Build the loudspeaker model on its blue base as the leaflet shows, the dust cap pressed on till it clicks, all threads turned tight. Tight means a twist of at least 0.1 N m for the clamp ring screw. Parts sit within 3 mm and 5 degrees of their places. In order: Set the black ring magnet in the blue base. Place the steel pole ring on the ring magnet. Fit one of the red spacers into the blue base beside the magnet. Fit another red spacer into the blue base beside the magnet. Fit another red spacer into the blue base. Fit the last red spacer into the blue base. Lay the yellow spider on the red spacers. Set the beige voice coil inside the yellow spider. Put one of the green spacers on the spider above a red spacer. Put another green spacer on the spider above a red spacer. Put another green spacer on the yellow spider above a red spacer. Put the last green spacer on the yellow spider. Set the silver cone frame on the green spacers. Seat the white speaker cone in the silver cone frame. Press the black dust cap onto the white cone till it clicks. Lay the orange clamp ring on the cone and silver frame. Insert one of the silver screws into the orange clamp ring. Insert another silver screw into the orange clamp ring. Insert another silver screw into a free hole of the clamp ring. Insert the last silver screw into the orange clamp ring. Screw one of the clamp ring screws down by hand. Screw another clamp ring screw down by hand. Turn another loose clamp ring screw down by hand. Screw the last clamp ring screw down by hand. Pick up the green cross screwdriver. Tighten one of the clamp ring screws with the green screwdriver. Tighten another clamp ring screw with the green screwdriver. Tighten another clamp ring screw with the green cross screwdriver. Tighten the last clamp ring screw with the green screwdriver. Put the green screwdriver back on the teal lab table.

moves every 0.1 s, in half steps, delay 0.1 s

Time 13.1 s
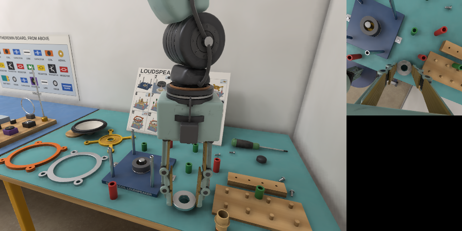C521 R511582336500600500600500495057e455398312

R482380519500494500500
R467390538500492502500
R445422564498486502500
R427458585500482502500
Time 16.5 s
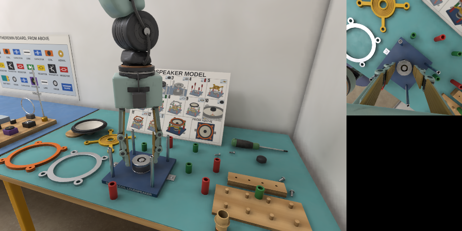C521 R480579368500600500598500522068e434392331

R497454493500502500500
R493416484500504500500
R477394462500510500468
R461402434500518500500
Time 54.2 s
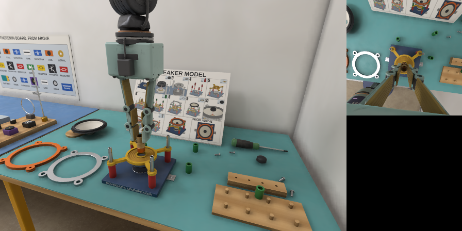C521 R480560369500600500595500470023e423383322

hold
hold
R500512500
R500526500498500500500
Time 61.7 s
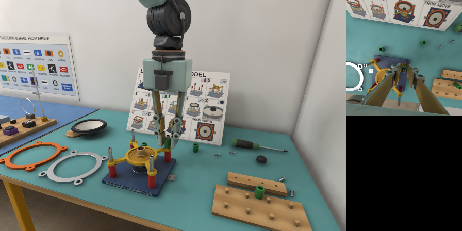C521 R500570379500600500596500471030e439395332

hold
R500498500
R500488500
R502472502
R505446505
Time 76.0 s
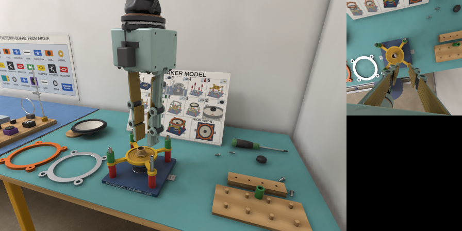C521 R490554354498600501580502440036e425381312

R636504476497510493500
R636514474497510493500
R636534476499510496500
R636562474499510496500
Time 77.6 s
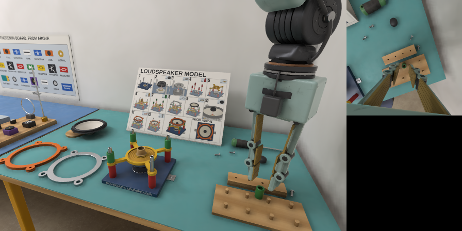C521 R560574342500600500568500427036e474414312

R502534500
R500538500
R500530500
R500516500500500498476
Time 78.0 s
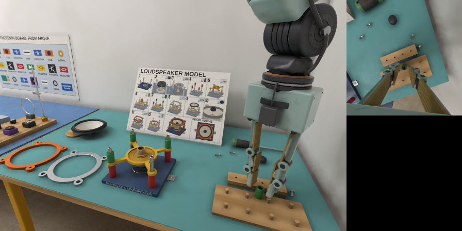C521 R560581342500600500568500427036e477418313

hold
hold
hold
hold
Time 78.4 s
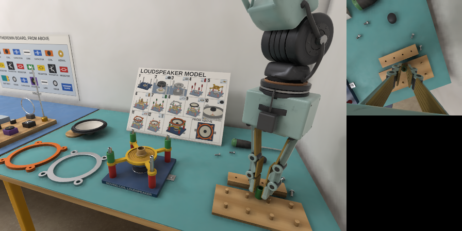C521 R560582342501600500568500427019e477418313

hold
R498498500
R496490501
R489474502
R469440504500496500500
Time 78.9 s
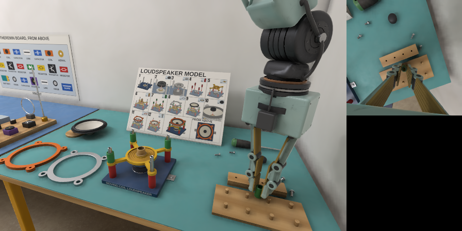C521 R559581342501600500568500427018e477417313

R441408506500494502500
R412390510500490502500
R395396514497488503500
R380422515497488505500
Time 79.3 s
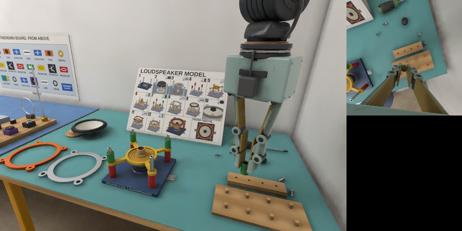C521 R545562343503600501572499430018e462403311

R376454515499488506500
R374482514499486506500
R372494514499486506500
R376502515499486506500
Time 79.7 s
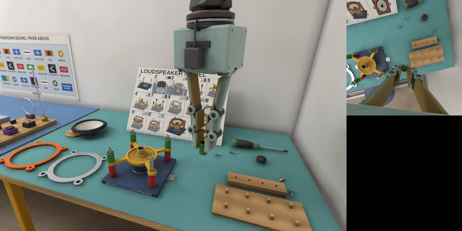C521 R519553346503600500578497438018e441388309

R381500513500486508500
R395500512500488508500
R420504510501492506500
R450510506501494506500
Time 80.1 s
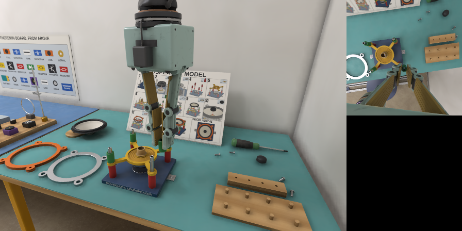C521 R493553349502600500584498445018e424380309

R477514501
R494512501
hold
hold
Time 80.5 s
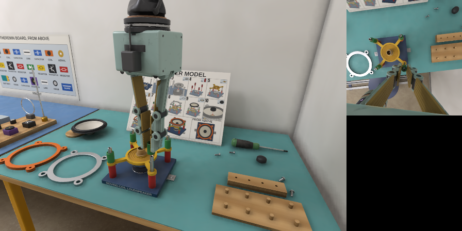C521 R491555349500600500584500446018e424380310

R500508500
R500518500
R500536500
R500550500
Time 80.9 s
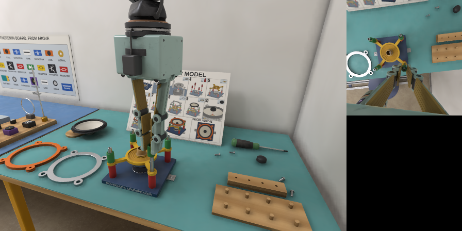C521 R491557349500600500584500446018e426381310

R500552500
R500542500
R500526500500500498500
R500512500
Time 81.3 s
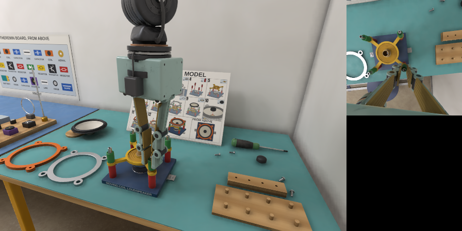C521 R491568349500600500584500446018e433385315

hold
R500502500
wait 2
R500502500500500500512
hold
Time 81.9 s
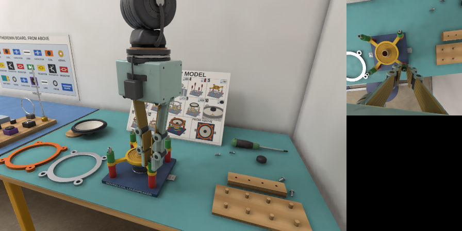C521 R491568349500600500584500446019e433386315

hold
hold
R498492500
R498478502
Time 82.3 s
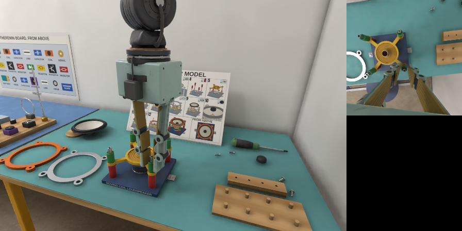C521 R491568349500600500584500446030e433386315

R487454505500498500540
R468430514498496500540
R440432524498492502540
R411460536498488502540
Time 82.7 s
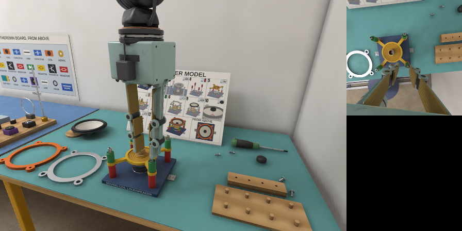C521 R486557351501600500586499448046e425381312

R390486544498484502540
R375496547497484503540
R373502549499484506540
R375510551499482506540
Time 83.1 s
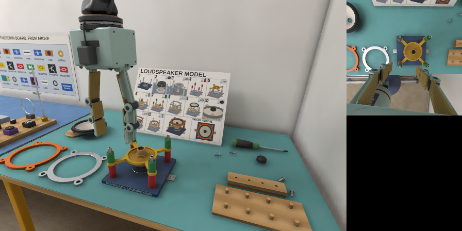C521 R459554361502600497591497459104e406375314

R375532549499482506540
R377568548500484508540
R396596539500486508539
R420610530503490507500
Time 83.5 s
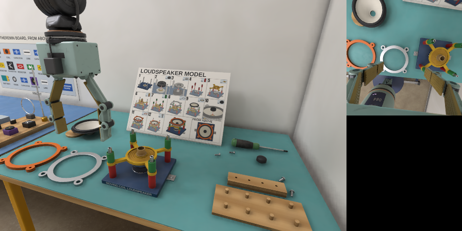C521 R434566371502600494595496470161e400378328

R449604518503494507500
R476590507
R492564500
R498538498
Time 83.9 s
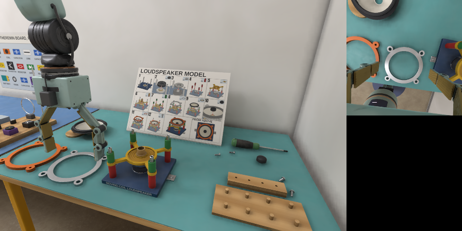C521 R427584373501600494596498473172e406386344

R498516498
hold
R500500500502498500500
hold
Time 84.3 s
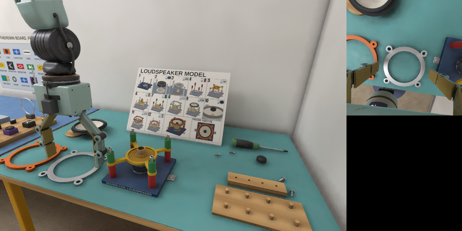C521 R427587373499600495596499473172e409389348

hold
R498512500
R498522500
R500524502
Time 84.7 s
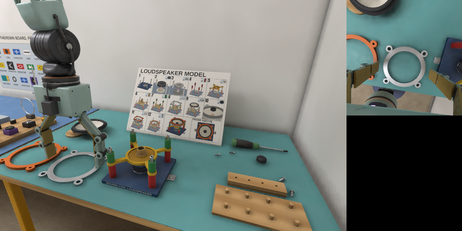C521 R427589373499600496597500474172e411391350

R500516500500500500479
R500510500
hold
hold
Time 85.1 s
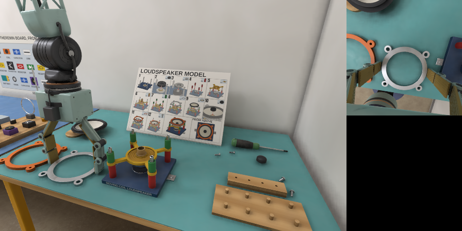C521 R427592373499600496596500474156e412393352

hold
hold
R500498500
R500486500
R502466500
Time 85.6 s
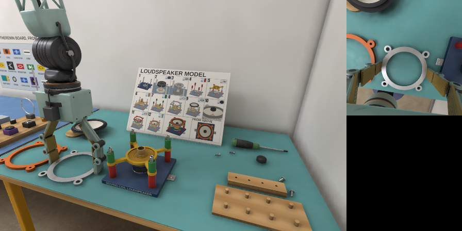C521 R427591373499600496596500474155e412393352

R509430498
R521396496
R554376495500502502500
R590378492498504502500
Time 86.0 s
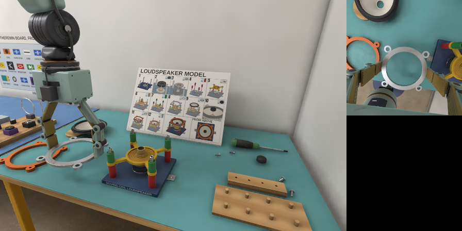C521 R430574373500600497597499474155e405384339

R619410488498504502500
R632446487498504498500
R642480487497504495500
R638494486497504495500
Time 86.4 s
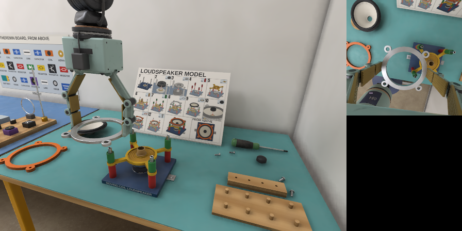C521 R455557371496600497596503472155e407378322

R623512489
R596522490497502493500
R559526494
R528522496499502494500
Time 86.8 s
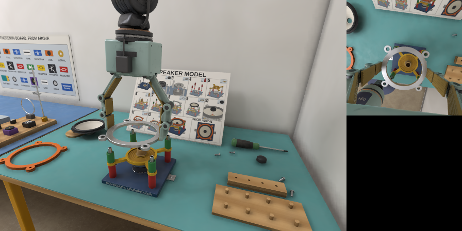C521 R478560369496600496595503470155e422384323

R508512500
hold
R500500500
hold
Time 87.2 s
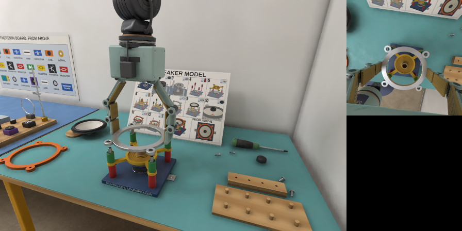C521 R480562369499600496595500469155e425385325

hold
hold
R502506500
R502514500498500500500
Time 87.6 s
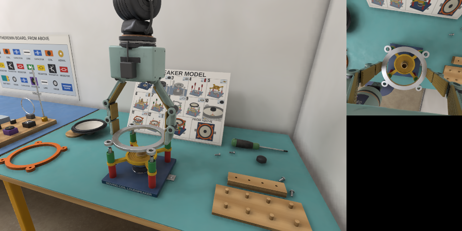C521 R480562369499600496595500469155e425385325

R500524500
R500526500
R500520500
R500510500
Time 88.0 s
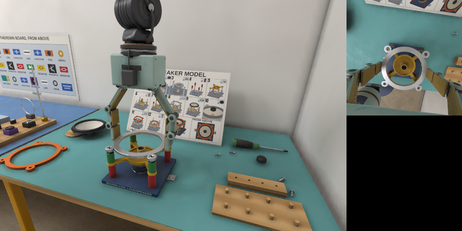C521 R481567369498600495595500469155e428388328

hold
hold
R500502500500500500512
hold
hold
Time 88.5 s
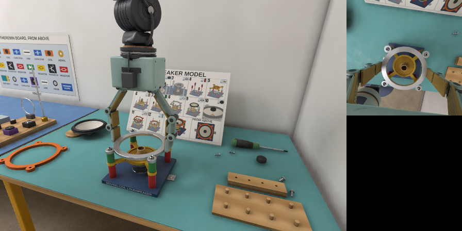C521 R481568369499600495595500469156e428388328

hold
R498496502
R495484505500498500500
R487472514500496500492
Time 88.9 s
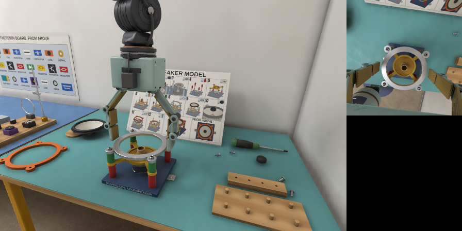C521 R481568369499600495595500469168e428388328

R466462534502492500500
R445464556502488500500
R425476574500482500500
R414492586502480500500
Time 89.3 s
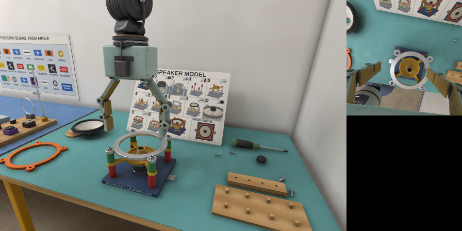C521 R474561375499600496597500475160e420385328

R407500593504478501500
R407502593503478503500
R407502593503478505500
R409504593505480505500
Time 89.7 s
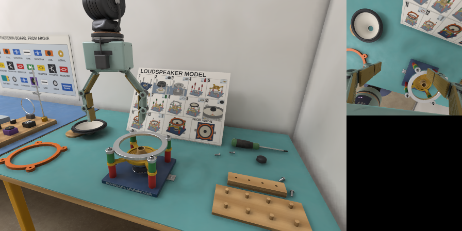C521 R452560397502600496600498492160e406385340

R407516591505480505500
R407534593505478505500
R407558593505478505500
R409572589507480504500
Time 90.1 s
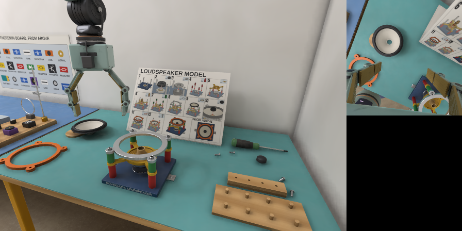C521 R432565416502600497600498508160e398390354

R419566581507482504500
R433546567505484505500
R456522542505490505500
R479508522505494503500
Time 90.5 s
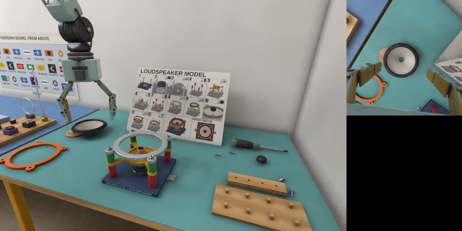C521 R417576430502600497598499520160e393396366

R492500507505498503500
hold
hold
hold
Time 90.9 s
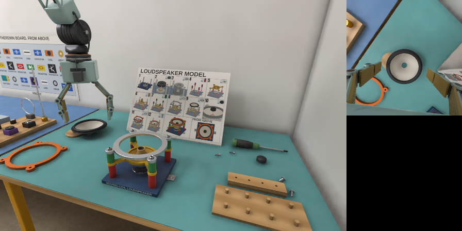C521 R414577433501600499598499522160e392397367

R500514500
R500528500
R500532500
R500522500502500500480
